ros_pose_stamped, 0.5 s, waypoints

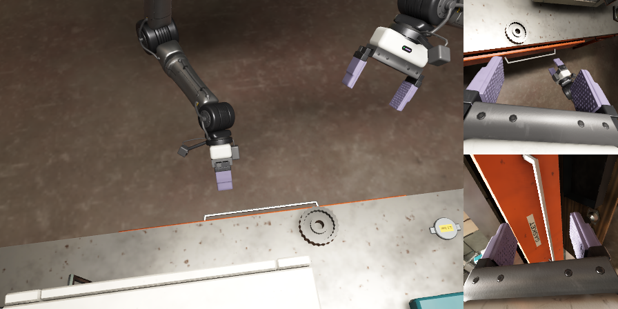R 457 -170 827, 83 0 -56, -56 0 -83, 74. L 459 122 1200, 58 -50 -64, -37 -86 34, 94. Camera 840 -172 1827, -42 3 -91, 12 99 -2
right_pose: {position: {x: 0.4569, y: -0.1704, z: 0.8275}, orientation: {x: -0.625, y: 0.623, z: -0.331, w: 0.334}}
right_gripper: {position: 0.0742}
left_pose: {position: {x: 0.4587, y: 0.1222, z: 1.1999}, orientation: {x: 0.899, y: -0.114, z: 0.352, w: 0.234}}
left_gripper: {position: 0.0940}

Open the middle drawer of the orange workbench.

right_pose: {position: {x: 0.5276, y: -0.1699, z: 0.7757}, orientation: {x: -0.625, y: 0.622, z: -0.331, w: 0.334}}
right_gripper: {position: 0.0262}
left_pose: {position: {x: 0.4587, y: 0.1222, z: 1.2000}, orientation: {x: 0.899, y: -0.114, z: 0.352, w: 0.235}}
